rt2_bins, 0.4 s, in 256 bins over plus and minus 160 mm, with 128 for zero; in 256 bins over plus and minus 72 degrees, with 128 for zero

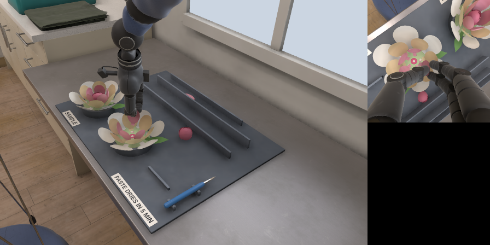R 439 -381 117, 18 17 -97, 83 50 24, 0, tips 0 -10 176, 15 10 177, -15 7 178. Base. Camera -132 -900 634, 69 41 -60, 53 -85 3

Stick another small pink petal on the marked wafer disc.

0 127 132 117 128 127 132 254 128 128 128 128 128 128 128 128 128 128 128 128
